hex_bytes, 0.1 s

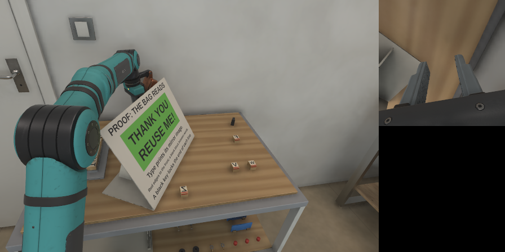R -208 517 895, 11 99 3, -62 5 79, 37. Camera 631, 3 56 83, 100 -5 0

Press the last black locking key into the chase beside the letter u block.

6897D281D8117FF8CAA9F
